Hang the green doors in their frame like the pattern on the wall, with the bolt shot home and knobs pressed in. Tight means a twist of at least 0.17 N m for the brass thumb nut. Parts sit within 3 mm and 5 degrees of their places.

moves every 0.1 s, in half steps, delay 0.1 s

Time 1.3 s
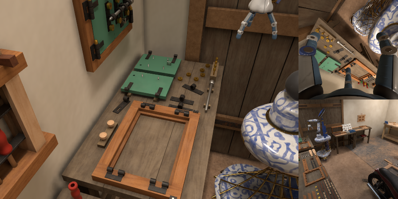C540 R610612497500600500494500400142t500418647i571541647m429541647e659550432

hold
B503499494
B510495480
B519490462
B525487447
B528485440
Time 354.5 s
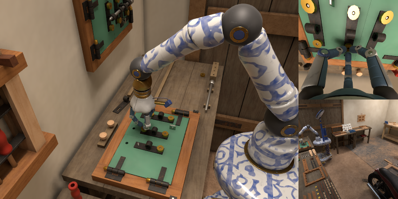C540 R494669419501600500444500417010t500486646i511506646m489506646e556561393

R500498500499382502500t500503499i496498498m504498498
R500500500500382500500t500499501i501501501m499501501e506500518
R501500498500382500500t500501499i498499499m502499499
R501500498498382499500t500509495i487493492m513493492
R500500500498390499500t500502499i498499499m502499499
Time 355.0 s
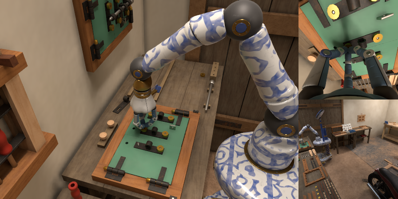C540 R494669419500600500548500412002t500490645i507504645m493504645e559560399

R499500502500430500500t500502500i497499499m503499499
R500500500499474502500t500499501i500501501m500501501
Rt500497502i503502502m497502502
R500500500500500500500i503502502m497502502
hold
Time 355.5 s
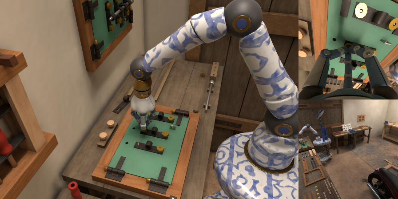C540 R494669419500600500586500448002t500490646i508504645m493504645e559561403

hold
R502510501
R502520501500508500500
R500516500500550500500
R500510500500594500500
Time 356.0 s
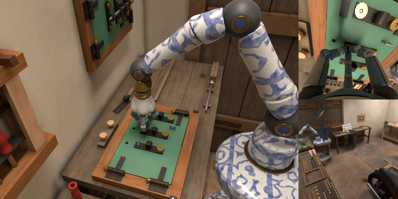C540 R495671419500600500582500443006t500488647i510505646m491505646e558561402

R500510500501618498500e487502470
R500510500501622498500m499500501e486504467
R500510500501624498500i500502501m498501501
R499510502501624498500
R499510502501622498500
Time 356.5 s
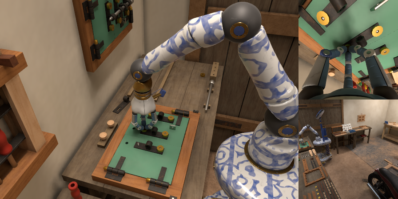C540 R495671419500600500502500400006t500488647i510504646m491505646e557561397

R500510500503622500500i500503502
R500510500503622500500m497500502
R499510502500624500500
R499510502500624500500e483510467
R500510503501622498500i501504502m497501502
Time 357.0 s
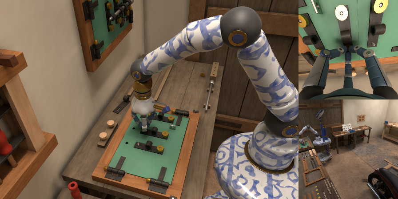C540 R494671419500600500406500465006t500488647i510504646m491505646e554562388

R500510503501622498500
R500510503501624498500i501505502
R502510501501624498500m497502502
R502510501501622498500m496502502
R502510501501622498500i501506502e480518462
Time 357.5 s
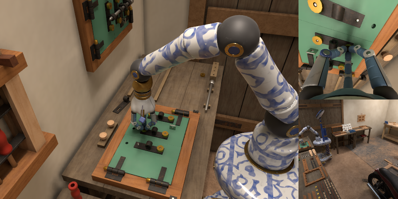C540 R494671419500600500420500560006t500488647i509504646m491505646e552564382

R502510501501624498500
R502510501501624498500
R500510503501622498500i502506502
R502510501501622498500i502507502
R502510501500624500500e480528459
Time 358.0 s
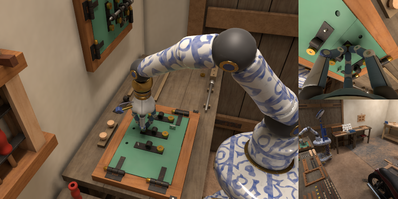C540 R494671419500600500518500598006t500488647i509504646m491505646e548568373

R502510501502624501500t500501500m496503503
R500510500501622498500i503507503
R500510500500622500500
R500508500500616500500
R500502500500574500500
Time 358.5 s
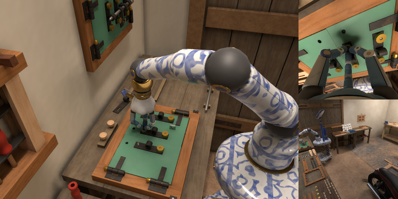C540 R494671419500600500596500527007t500488647i508507646m490506646e543575364

R500494500501520498500i504504502
R500494500500456500500m496502502
R500496500500406500500i500497499m499500500e513476522
R500500500500384500500i498495498m502498498
R501500498500380500500m503498498
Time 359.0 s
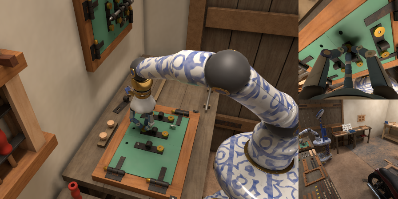C540 R494670419500600500596500529012t500489647i512510648m487508649e544574364

R500498500498378499500
R500498500498378499500
R500500500499380502500e515480532
R500500500499380502500
R500500500498380499500
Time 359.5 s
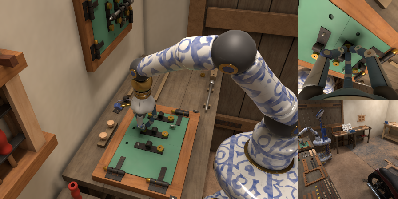C540 R494670419500600500516500599008t500489647i510506647m490506647e548567373

R500500500498378499500
R500500500500378500500
R500500500500380500500
R500500500498380499500
R500500500498380499500e509494526
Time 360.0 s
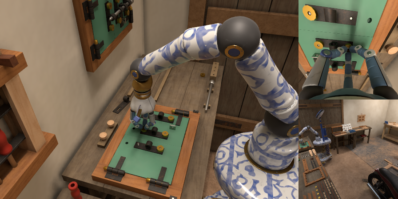C540 R494670419500600501418500558008t500489647i510506647m490506647e552563382

R500498500497380500500
R501500498497378500500
R500500500500378500500
R500500500500380500500
R500500500498380499500e506496521
